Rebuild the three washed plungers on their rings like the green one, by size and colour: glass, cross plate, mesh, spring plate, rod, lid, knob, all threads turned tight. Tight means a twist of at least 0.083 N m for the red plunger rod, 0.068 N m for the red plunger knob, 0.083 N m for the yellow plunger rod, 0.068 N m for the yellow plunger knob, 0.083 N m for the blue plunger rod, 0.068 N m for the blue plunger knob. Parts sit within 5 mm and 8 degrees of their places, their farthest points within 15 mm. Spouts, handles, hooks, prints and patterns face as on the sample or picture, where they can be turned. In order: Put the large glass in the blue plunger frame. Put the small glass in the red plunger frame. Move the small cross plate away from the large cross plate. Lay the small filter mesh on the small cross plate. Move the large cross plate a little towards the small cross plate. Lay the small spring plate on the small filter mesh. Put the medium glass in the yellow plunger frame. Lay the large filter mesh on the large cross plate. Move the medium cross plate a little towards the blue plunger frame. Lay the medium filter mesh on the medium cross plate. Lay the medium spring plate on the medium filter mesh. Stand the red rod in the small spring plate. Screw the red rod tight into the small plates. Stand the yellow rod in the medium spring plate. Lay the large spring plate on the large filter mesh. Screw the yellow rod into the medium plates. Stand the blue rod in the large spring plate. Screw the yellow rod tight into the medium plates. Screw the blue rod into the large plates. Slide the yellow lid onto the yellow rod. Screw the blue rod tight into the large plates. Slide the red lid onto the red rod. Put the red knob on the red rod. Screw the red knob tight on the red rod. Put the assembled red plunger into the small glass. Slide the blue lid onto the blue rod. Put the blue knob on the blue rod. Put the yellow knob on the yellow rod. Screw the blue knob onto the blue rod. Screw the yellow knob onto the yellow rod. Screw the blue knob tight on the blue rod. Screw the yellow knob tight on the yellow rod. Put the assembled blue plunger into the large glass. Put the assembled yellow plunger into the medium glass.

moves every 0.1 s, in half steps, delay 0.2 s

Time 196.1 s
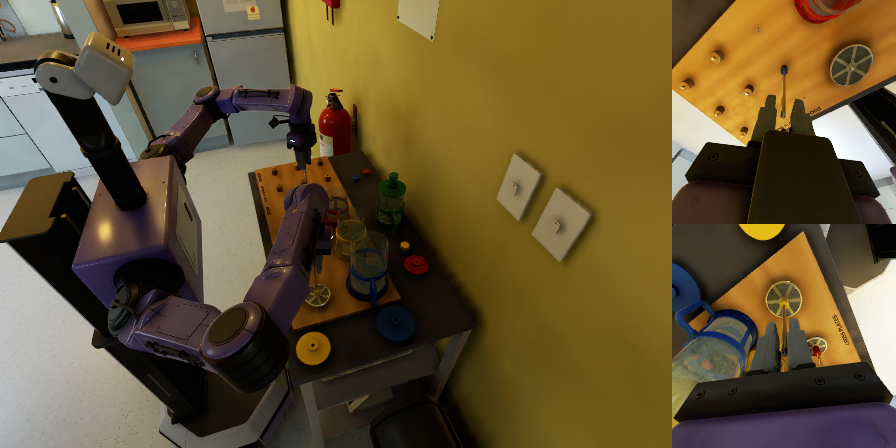C544 R480671387500600500400500503015e466606305 L468665489500600500453500412022e393625523

R498500499500358500500
R500500500500358500500
R500500500500356500500
R500500500500356500500
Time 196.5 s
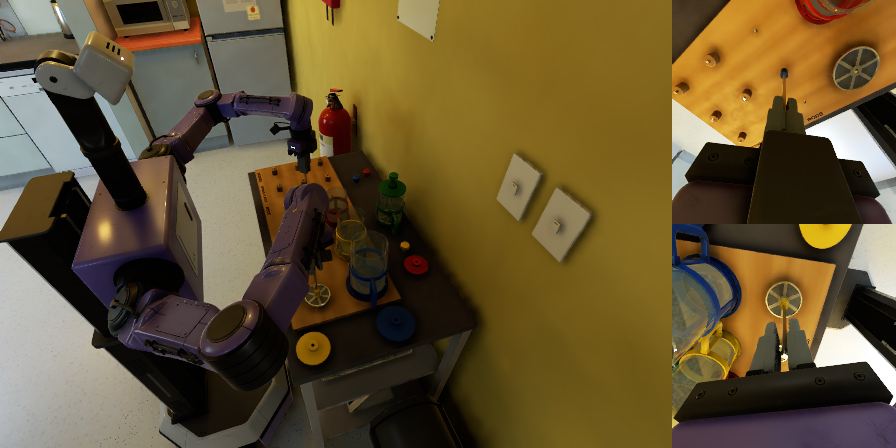C544 R480671387500600500424500435015e466605305 L468669489500600500453500412005e393627524

R500498500500356500500
R500498500500356500500
R500500500500358500500
R500500500502358501500 L500498500
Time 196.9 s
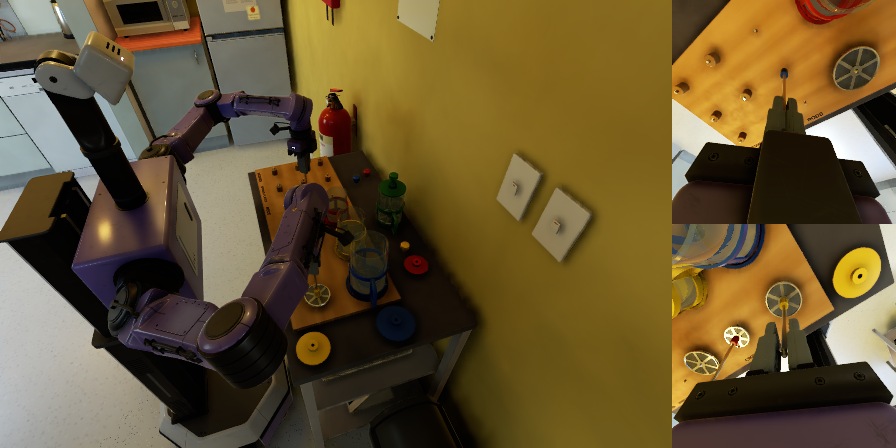C544 R480671387500600500493500400015e466604306 L468669489500600500453500412005e393627524

R500500500502358501500 L500488500
R500500500502356501500 L500472497500498500500
R501500498501356498500 L493454479500490500500
R500500500501356498500 L488444457500478500500
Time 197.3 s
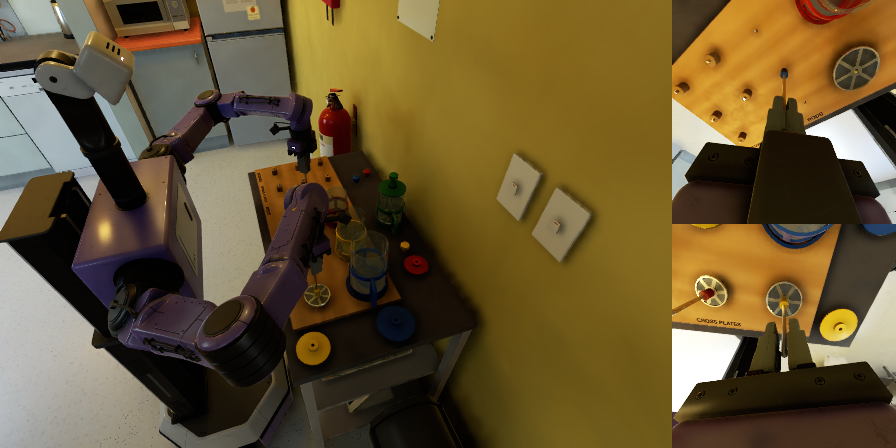C544 R480671387500600500566500425015e465604306 L468669489500600500453500412005e393627524

R500500500500356500500 L482452432500468500500
R498500499500356500500 L477466413500458500500
R500500500500358500500 L475482403500454500500e524468483
R500500500500358500500 L473492399499452502500
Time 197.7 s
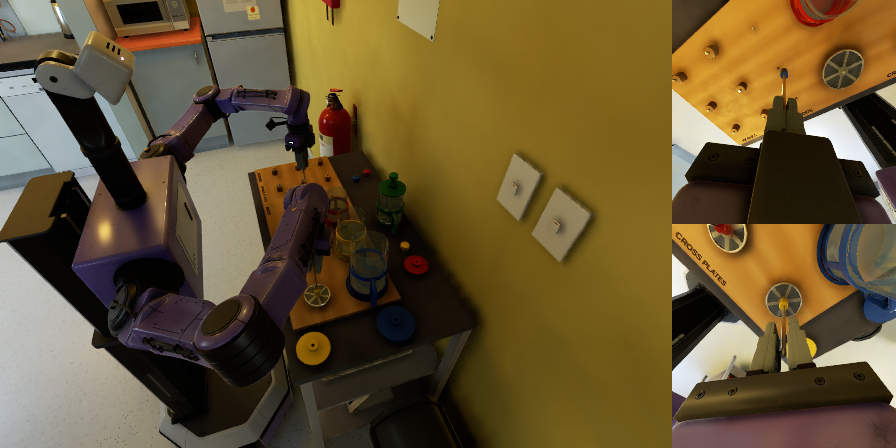C544 R480671387500600500600500493015e465603306 L467661484500600500461501408005e394622523

R500500500500358500500 L475498403499452502500
R500500500500356500500 L474504410499456502500
R501500498500356500500 L481508428498464499500
R500500500500356500500 L486510448498474499500
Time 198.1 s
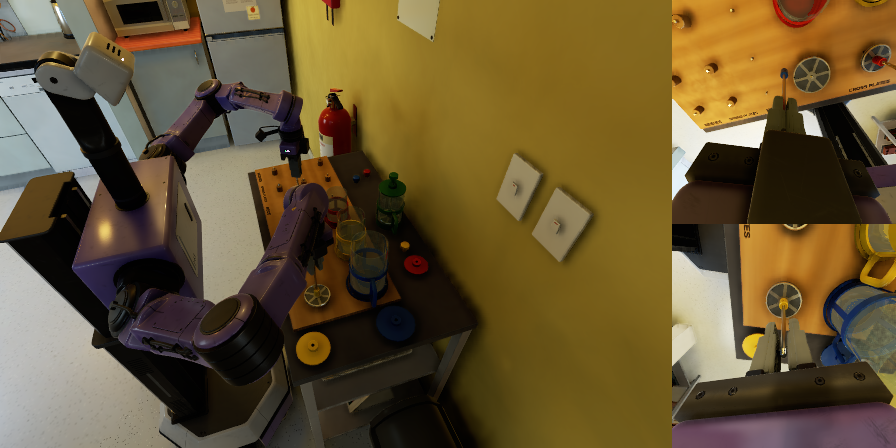C544 R480671387500600500575500566015e465603306 L463659468500600501486501401005e399617520

R500498500500356500500 L492508471
R500498500500360500500
R500498500500374500500
R500500500500396500500
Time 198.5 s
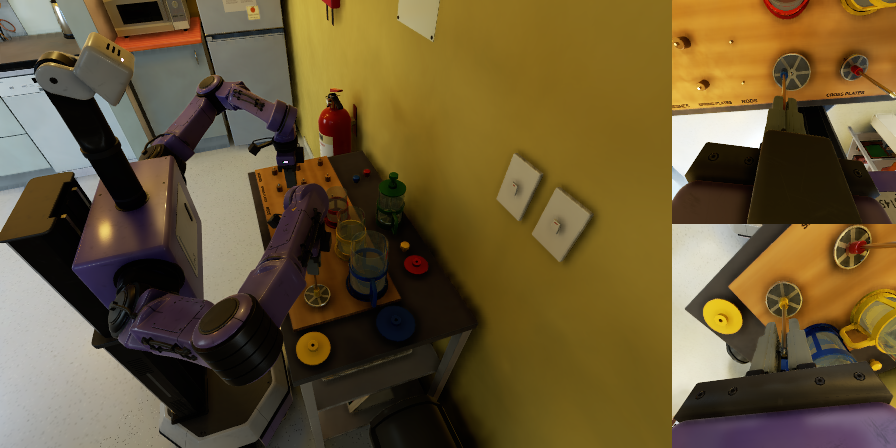C544 R480671387500600500506500600015e464602306 L461661458500600500503500400005e402613517

R498500499500432500500
hold
hold
R500500500
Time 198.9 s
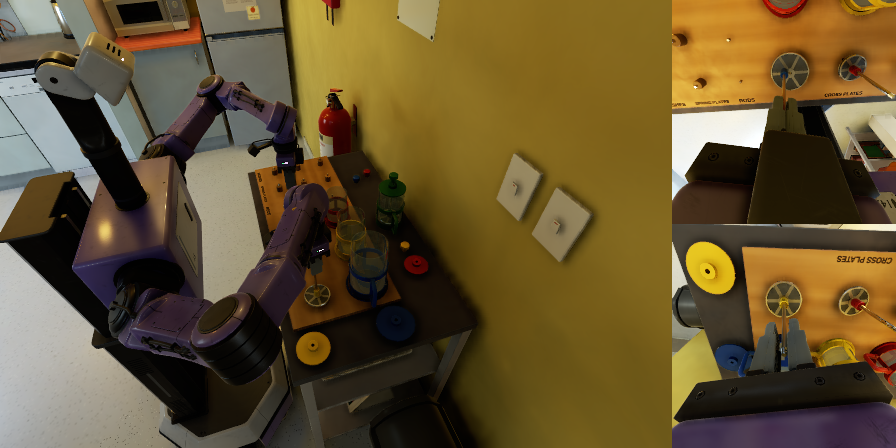C544 R480671387500600500447500585015e464602306 L461661458500600500503500400005e402613517

hold
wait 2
R500500500500500500485 L496502492
R500500500500504500500 L494504485e510504497
R500500500500526500500 L491506480
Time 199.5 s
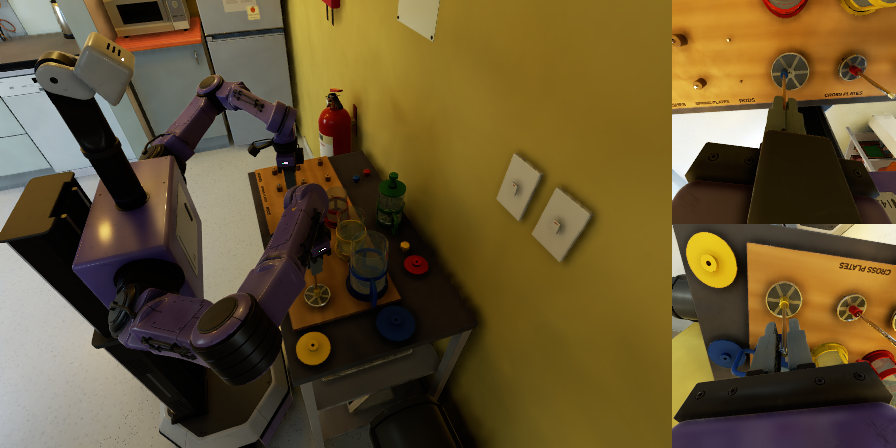C544 R480671387500600500443500582015e464602306 L461661458500600500503500400005e402613517

R500500500500554500500 L492508478
R500500500500590500500 L494512485
R500500500500616500500 L497514490
R500500500500634500500 L498516496
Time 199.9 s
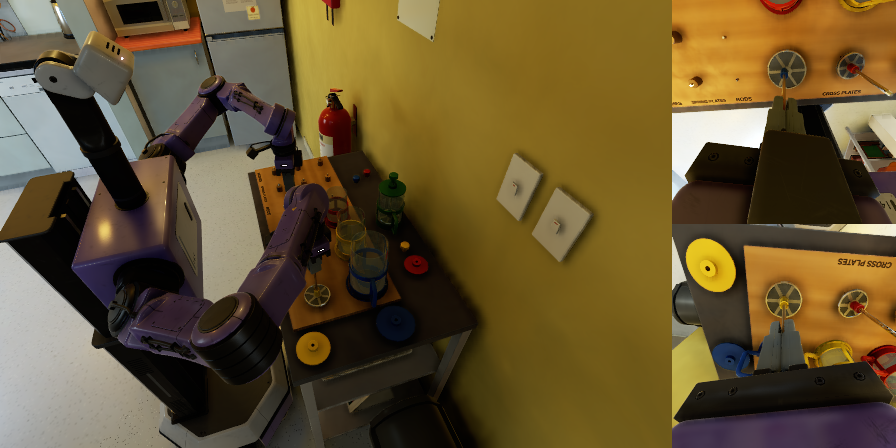C544 R480671387500600500452500588005e464602306 L460662455500600500503500400005e403614517

R500500500500640500500 L498514499
R500500500500642500500
R500500500500642500500 L500504500
R500500500500644500500
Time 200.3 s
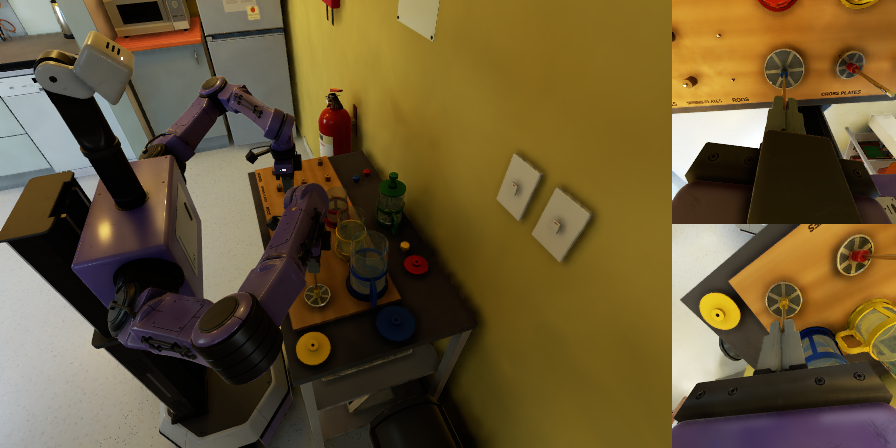C544 R480671387500600500517500599005e465602306 L459664454500600500503500400005e404614517

R500500500500644500500
R500500500500644500500
R500500500500642500500
R500500500500642500500
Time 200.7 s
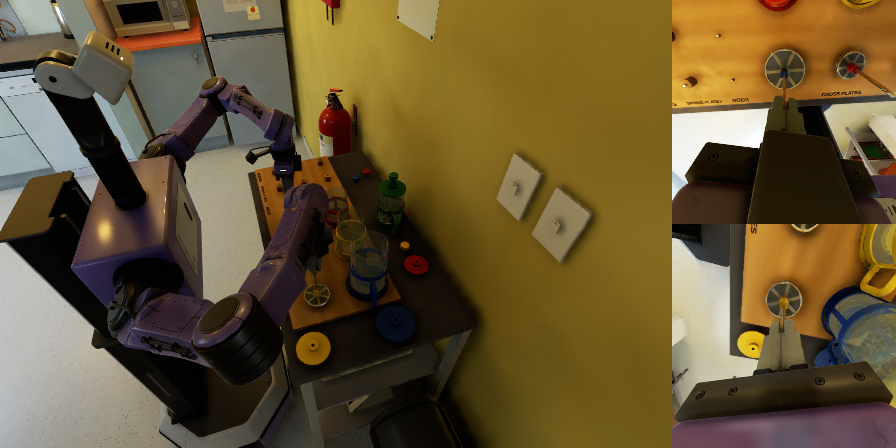C544 R480671387500600500581500558005e465602306 L459664454500600500503500400005e404615517

R502500501500644500500
R502500501500644500500e504510498
R502500501498644499500
R502500501498642499500
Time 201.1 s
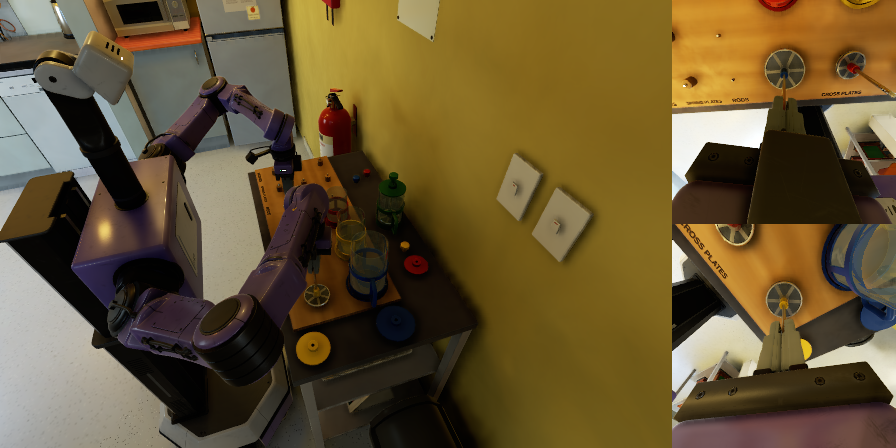C544 R480671387500600500599500484005e465603306 L459664454500600500503500400005e404615517

R502500501498644499500
R501500498500644497500
R501500498500644497500
R501500498500642497500
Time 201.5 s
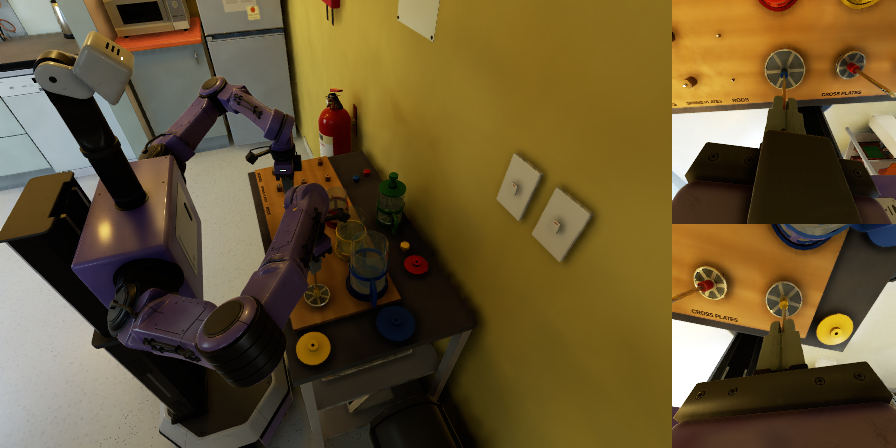C544 R480671387499600500558500419005e466604306 L459664454500600500503500400005e404615517

R502500501500642500500
R502500501498644499500
R502500501498644499500
R500500500498644499500
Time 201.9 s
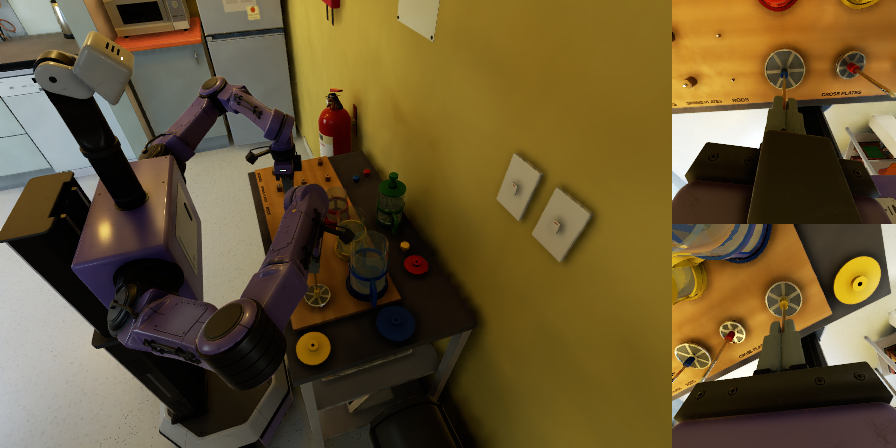C544 R480671387500600500483500401005e466605305 L459664454500600500503500400005e404615517

R501500498498642499500
R501500498500642500500
R501500498500640500500
R500500500498626499500
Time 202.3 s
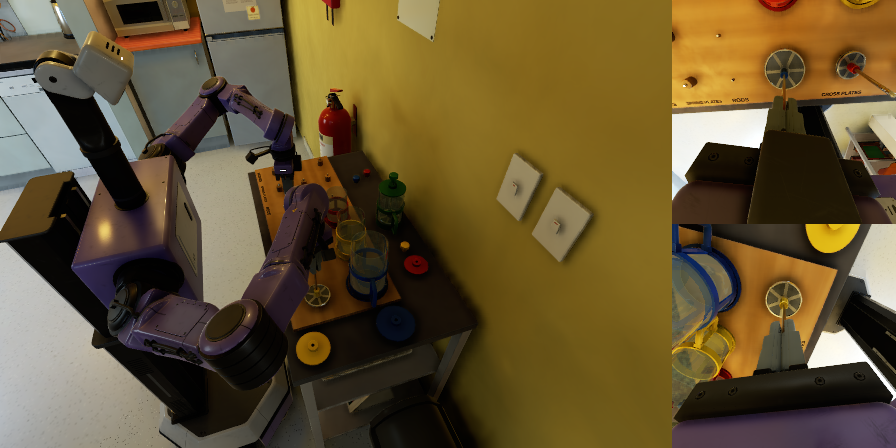C544 R480671387500600500418500442005e466605305 L459664454500600500503500400005e404615517

R500500500498606499500
R500500500498570499500
hold
hold
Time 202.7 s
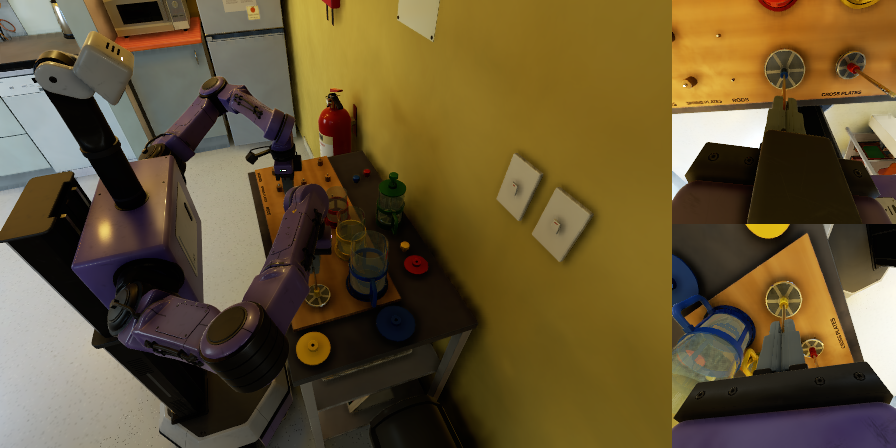C544 R480671387500600501400500510005e466606305 L459664454500600500503500400005e404615517

hold
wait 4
R503502500
hold
hold
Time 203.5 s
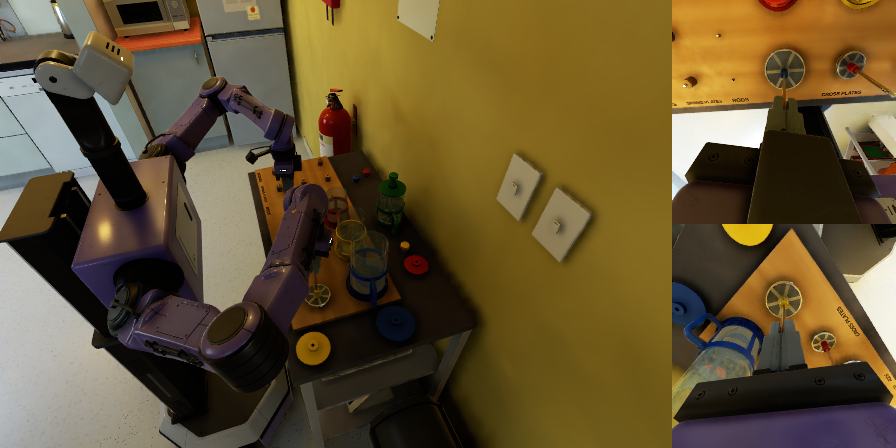C544 R480671387500600500403500526005e466606305 L459664454500600500503500400005e404615517

R501502498500500500500
hold
hold
R500502500500500500511 L500504500500526500500
R500502500498496499500 L500504500500556500500e505520504
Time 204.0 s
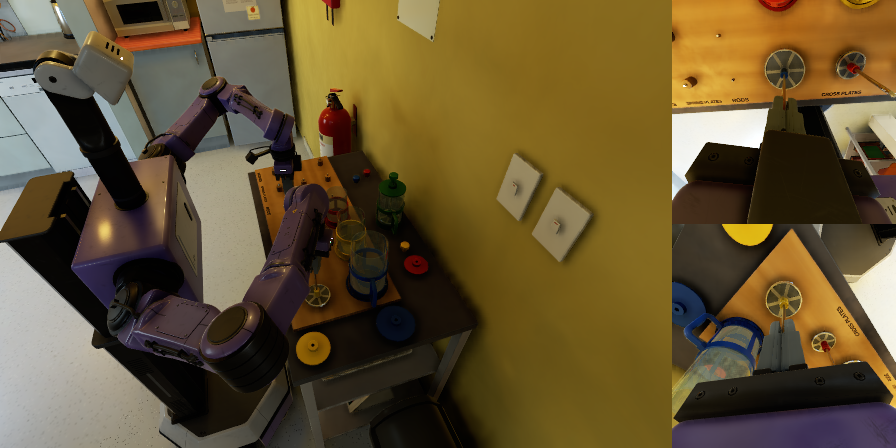C544 R480671387500600501403500526005e466606305 L459664454500600500503500400005e404615517

R500502500498474499500 L500504500500594500500
R500500500498446499500 L500504500500620500500e511540506
R500498500500412500500 L500504500500636500500
R500500500500386500500 L500504500500644500500e513548506
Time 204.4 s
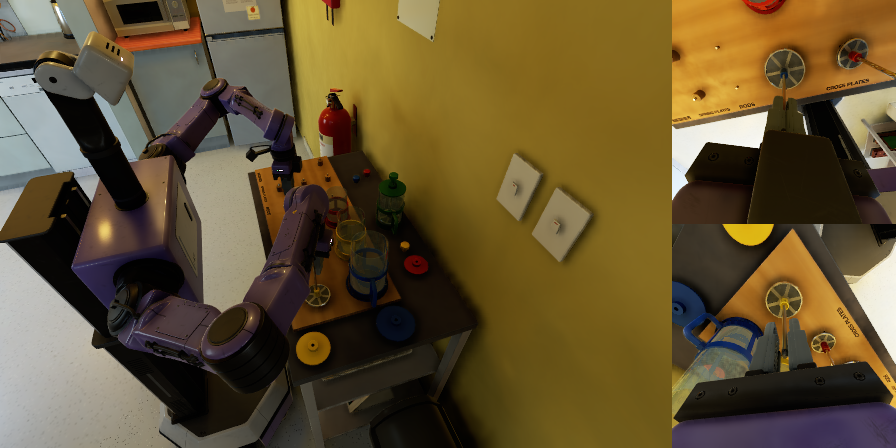C544 R480672387500600500403500523016e466606305 L459664454500600500481500402005e404616517

R502500501500370500500 L500504500500646500500
R502500501500364500500 L500504500500646500500
R502500501500362500500 L500504500500646500500e512544502
R500500500500360500500 L500504500500646500500
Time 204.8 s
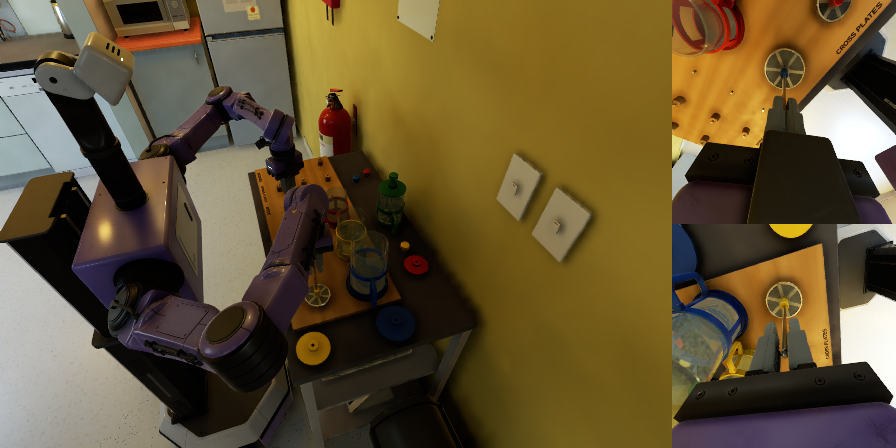C544 R480672387500600500405500469016e466606305 L459664454500600500419500442005e406623518

R500500500500360500500 L500504500500648500500e514552498
R500500500500360500500 L502504501499648502500
R500500500500360500500 L502504501499648502500e517558495
R500500500500360500500 L502504501499646502500
